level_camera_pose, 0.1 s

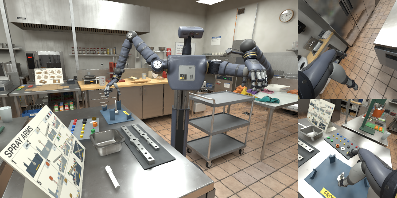R -283 308 1278, 26 91 -32, -78 0 -63, 92, tips 15 -6 124, 24 100 125, 6 102 125, -10 40 66, -21 39 59. L 497 145 790, 0 100 0, 7 0 100, 96, tips 15 12 123, 21 -106 124, 4 -106 125, -13 -107 122, -28 -104 102. Base. Camera 1392, 0 26 97, 100 -1 0
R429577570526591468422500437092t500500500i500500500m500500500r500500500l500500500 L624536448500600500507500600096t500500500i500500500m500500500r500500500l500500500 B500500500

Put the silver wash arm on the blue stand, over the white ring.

R426575564528593474432500427068t500514500i500487500m500488500 L624536447
